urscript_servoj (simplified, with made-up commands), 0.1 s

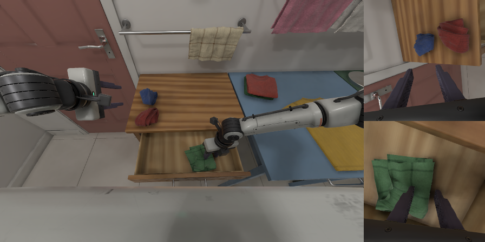R joints 80 38 -121 114 66 -56 -108, 337 -145 728, -2 7 -100, 22 -97 -7, 45. L joints 93 71 -98 140 44 -69 -12, 480 244 999, 71 -5 -70, -70 -2 -71, 51. Torso joints 372. Base. Head 0 56. Camera 141 0 1329, 56 0 -83, 0 -100 0
right: servoj([1.3980, 0.6568, -2.1187, 1.9835, 1.1604, -0.9808, -1.8888])
right: rq_move(164)
left: servoj([1.6299, 1.2455, -1.7034, 2.4391, 0.7703, -1.2096, -0.2135])
left: rq_move(153)
set_torso([0.372])
set_base([0.000, 0.000, 0.0000])
set_head([0.0000, 0.9779])

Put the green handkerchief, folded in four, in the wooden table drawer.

right: servoj([1.3888, 0.6530, -2.1211, 1.9735, 1.1536, -0.9742, -1.8892])
set_base([0.000, 0.000, 0.0001])
set_head([-0.0015, 0.9752])
